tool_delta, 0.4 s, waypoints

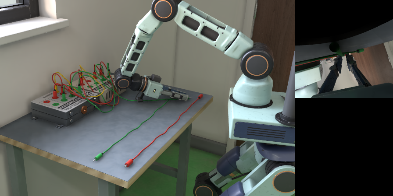R 171 621 1447, 90 35 26, -27 0 96, 16. Base. Camera 640, 1 40 92, 100 -3 0

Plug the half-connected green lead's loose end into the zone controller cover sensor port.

R501499501500500500484
